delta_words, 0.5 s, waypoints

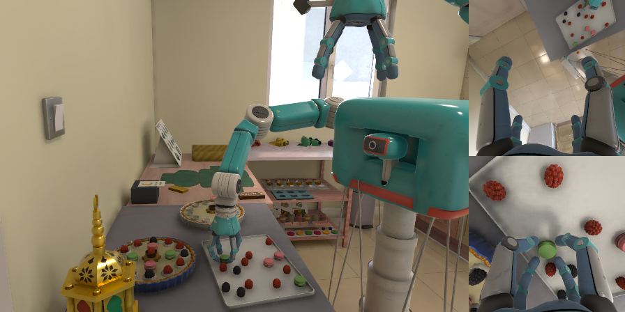R -17 486 863, -1 100 0, 55 0 -84, 38, tips 0 -26 123, 26 0 123, 0 26 123, -26 0 123. L 190 -24 544, 0 100 0, -48 0 88, 126, tips 0 73 123, 73 0 123, 0 -73 123, -73 0 123. Base. Camera 1272, 1 21 98, 100 -2 0

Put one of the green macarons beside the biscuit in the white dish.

R down 7 tipaway 0 close 26t500508500i491500500m500492500r508500500 L right 0
